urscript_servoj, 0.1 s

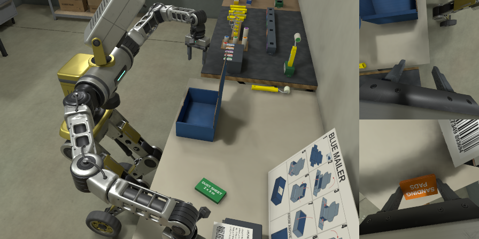R joints 90 60 -93 51 -88 87 -83, 497 -536 813, 1 0 -100, 96 -28 1, 83. L joints 137 77 -120 115 -74 101 -72, 351 353 941, 0 0 -100, -94 33 0, 70. Torso joints 282. Base. Camera 579 -882 1658, -19 72 -66, 97 24 -1
servoj([1.5683, 1.0534, -1.6232, 0.8985, -1.5369, 1.5213, -1.4447]) # right
rq_move(63) # right
servoj([2.3988, 1.3430, -2.0943, 2.0130, -1.2903, 1.7558, -1.2571]) # left
rq_move(93) # left
set_torso([0.282])
set_base([0.000, 0.000, 0.0000])

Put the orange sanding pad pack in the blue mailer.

servoj([1.6741, 1.0684, -1.6335, 0.9528, -1.5454, 1.6175, -1.4054]) # right
rq_move(77) # right
set_base([0.000, 0.000, 0.0001])
